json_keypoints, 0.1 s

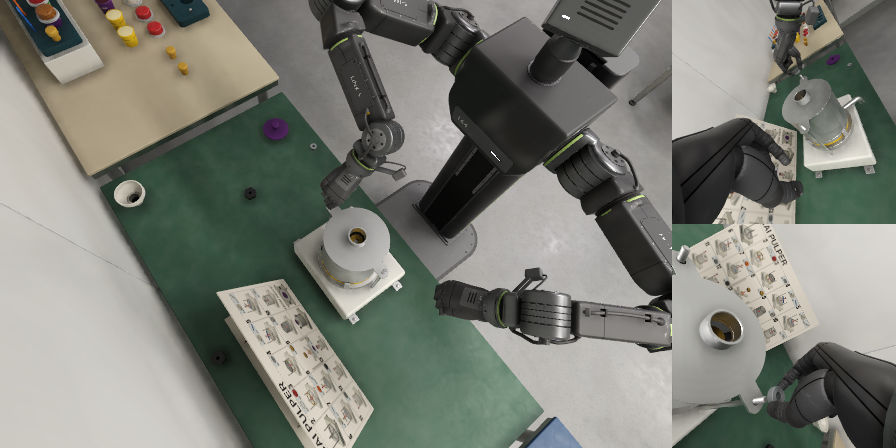R 496 -87 1043, 6 -24 -97, 97 26 0, 7, tips 13 27 105, 12 55 106, 5 37 55, -8 36 49, -18 34 45. L 458 238 1103, 0 0 -100, -50 87 0, 12, tips 13 -22 105, 13 -57 105, 5 -37 62, -9 -34 55, -18 -32 50. Base. Camera 759 178 1844, -27 -25 -93, -80 59 7
{"right": {"points": [489.1, -58.0, 1159.2, 483.4, -90.4, 1043.0, 509.6, -83.3, 1042.9], "thumb": [12.5, 26.6, 104.8], "index": [12.5, 55.3, 105.8], "middle": [5.3, 37.3, 55.4], "ring": [-8.4, 35.6, 49.0], "little": [-17.8, 34.2, 44.6]}, "left": {"points": [458.5, 238.1, 1223.0, 450.6, 251.4, 1103.0, 466.4, 224.0, 1103.1], "thumb": [13.0, -22.3, 104.8], "index": [12.7, -56.6, 104.9], "middle": [5.2, -36.5, 62.3], "ring": [-8.5, -33.6, 55.4], "little": [-18.3, -32.4, 49.6]}, "base": [0.0, 0.0, 0.000]}

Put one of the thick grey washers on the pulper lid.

{"right": {"points": [488.2, -57.9, 1153.6, 485.9, -89.4, 1037.4, 505.2, -84.2, 1037.4], "thumb": [13.7, 34.5, 102.8], "index": [13.7, 47.8, 103.8], "middle": [5.3, 37.4, 55.7], "ring": [-8.4, 35.7, 48.5], "little": [-17.4, 34.4, 44.1]}, "left": {"points": [458.7, 238.3, 1222.9, 450.9, 251.4, 1102.9, 466.5, 224.5, 1103.0], "thumb": [13.1, -22.4, 104.8], "index": [12.6, -56.3, 104.8], "middle": [4.9, -36.3, 62.3], "ring": [-8.6, -33.5, 55.4], "little": [-17.8, -32.5, 48.9]}, "base": [0.1, -0.1, 0.000]}
